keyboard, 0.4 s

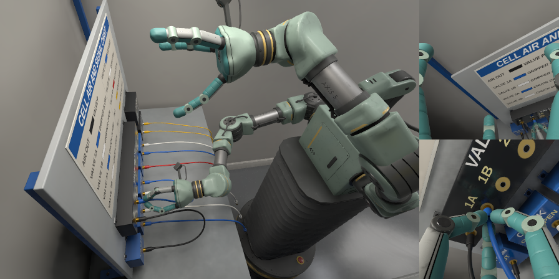R -149 671 327, -97 12 -21, 12 99 3, 7, tips 0 -11 145, 10 5 145, -10 6 146. L -55 197 346, -96 18 -21, -21 0 98, 142, tips 0 82 147, 71 -41 147, -71 -41 147. Base. Camera 1732, 6 74 67, 100 -8 0

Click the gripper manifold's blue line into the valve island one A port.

R> d2 r1 z17 thumb 0 -3 0 index 2 2 1 middle -4 3 0 L> d1
